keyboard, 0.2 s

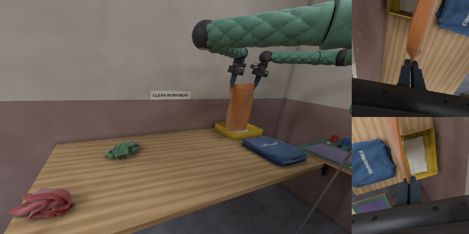R 637 63 1265, -8 98 16, -39 -18 90, 3. L 414 63 1168, -7 98 16, 40 17 -90, 4. Base. Camera 531, 2 28 96, 100 -7 0

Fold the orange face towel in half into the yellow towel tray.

R> d10 w22 x2 L> d10 r1 w22 x2
